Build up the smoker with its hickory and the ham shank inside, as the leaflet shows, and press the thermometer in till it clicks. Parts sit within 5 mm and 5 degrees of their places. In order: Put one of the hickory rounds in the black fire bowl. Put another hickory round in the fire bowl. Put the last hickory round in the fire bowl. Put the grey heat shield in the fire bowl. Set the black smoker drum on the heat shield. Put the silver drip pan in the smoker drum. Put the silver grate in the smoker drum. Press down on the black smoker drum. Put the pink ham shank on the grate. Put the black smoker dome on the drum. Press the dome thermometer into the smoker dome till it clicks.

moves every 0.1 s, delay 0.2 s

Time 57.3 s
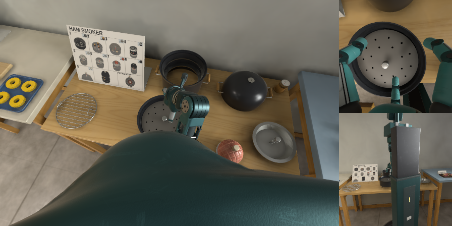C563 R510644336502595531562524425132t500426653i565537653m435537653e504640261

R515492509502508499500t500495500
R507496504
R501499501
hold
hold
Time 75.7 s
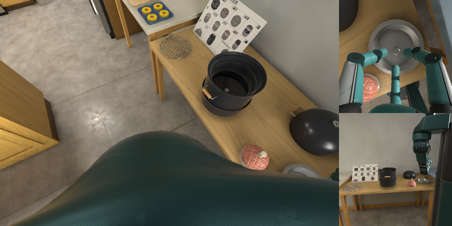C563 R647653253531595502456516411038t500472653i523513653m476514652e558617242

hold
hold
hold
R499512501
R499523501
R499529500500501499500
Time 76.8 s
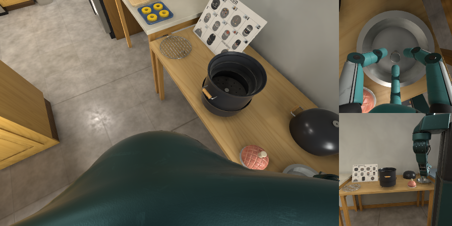C563 R647671253532595501454517413038t500472653i523513653m476514652e554620242

hold
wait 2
Rt500504500i497498500m502499500
R500501500t500510500i493496500m507496500
R500502500t500507500i495497500m506497500
Rt500507497i491495497m509495497
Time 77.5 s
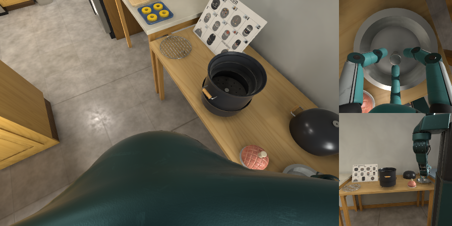C563 R647673253532595501454517413037t500473653i523513653m477513652e554620242

Rt500503500i498499500m502499500
Rt500503499i498499499m502499499
Rt500510496i488493494m512493494
Rt500518491i478488487m522487487
R500497500t500521488i475486483m525485483
R499483500t500520489i476486484m524486484
R499467501
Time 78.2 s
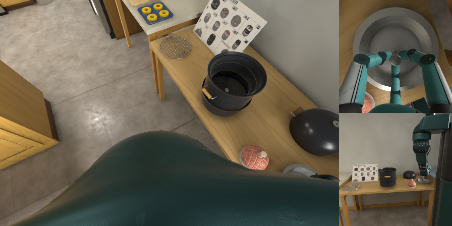C563 R647674253532595501454517413019t500483652i515509652m484509651e554620242

R497454503
R495446507500499500500
R493444512500497500500
R490446516500496501500
R487450520500496501500
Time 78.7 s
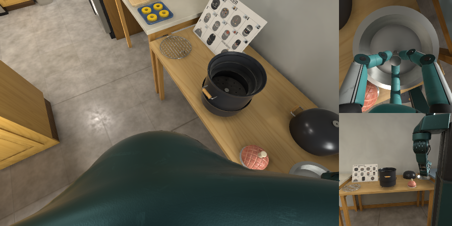C563 R646657254533595501455517412018t500483652i515508651m484509651e555620243

R485452525500495501500
R481455530500493501500
R479459533500492501500
R477463537500492501500
R476467540500491501500
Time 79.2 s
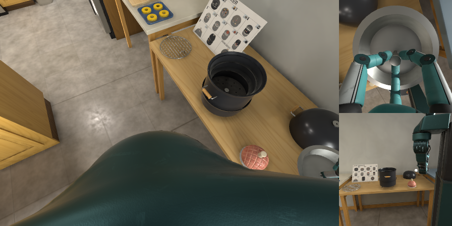C563 R639631265532595504462516409018t500483652i515508651m484509651e559616247

R475472541500490501500
R474474542500489501500
R472478544500489501500
R472480545500489500500
R472483545500488501500
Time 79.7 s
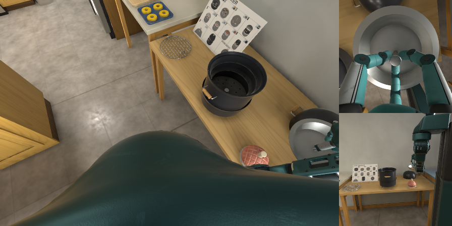C563 R624614288529595509480515403018t500483652i515508651m484509651e562612260

R471485545500488501500
R471488545500488501500
R471489546500488500500
R471489546500488501500
R471489546501487501500
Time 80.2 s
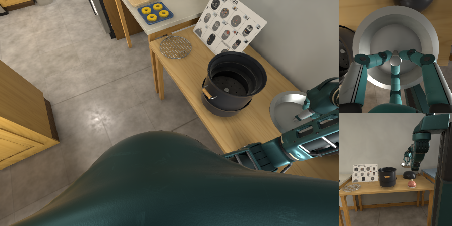C563 R611607310526595514499515401018t500483652i515508651m484509651e561609271

R471490546501487501500
R471490546500488500500
R471491546500488500500
R471493546500488500500
R471495547500488500500
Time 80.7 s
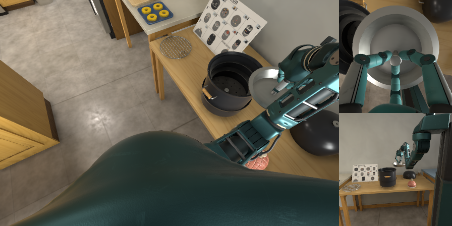C563 R595602334522596519521515403018t500483652i515508651m484509651e557605286

R471498546500489500500
R471504545500489500500
R473511541501490500500
R481517529501493500500
R490520516
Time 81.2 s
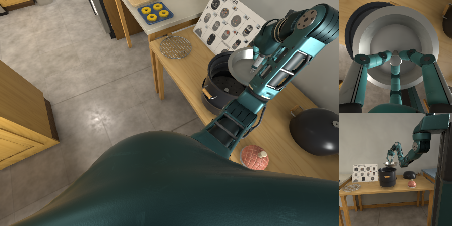C563 R580601359517596522540514410018t500483652i515508651m484509651e549600300

R496514506500499500500
hold
hold
hold
hold
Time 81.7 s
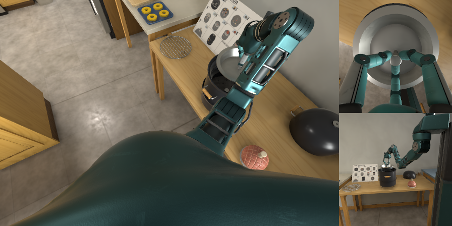C563 R574609368516596523546514412018t500483652i515508651m484509651e544602302

hold
R500512499500500501500
R500526500500499502500
R500535500
R500534500
R500535499
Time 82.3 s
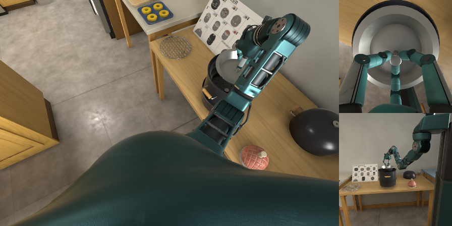C563 R575614368514596523546514413018t500483652i515508651m484509651e543605301

R499534499
R499532499
R499528500
R500525500
R500521500
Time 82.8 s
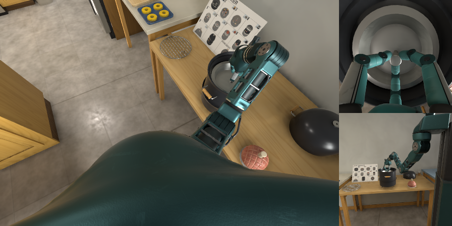C563 R575634368514596524547515413018t500483652i515508651m484509651e538615294

R500517499
R499512499i476488484m524486484
R499506499i476488484
Ri476488484
Ri476488484
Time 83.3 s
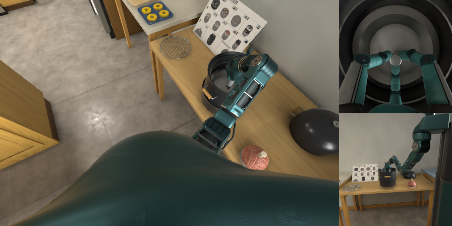C563 R575644368514596524547515413018t500483652i515508651m484509651e536618292

R500500500i476488484
R500501500t500515492i481491489m519489489
R500500500t500505498i493497497m507496497
Rt500499500i501500500m499500500
R500499500t500499500
Rt500499500i501501500m499501500
Rt500498500i501501500m498501500
Rt500494500i505503500m495503500
Rt500493500i506503500m494504500
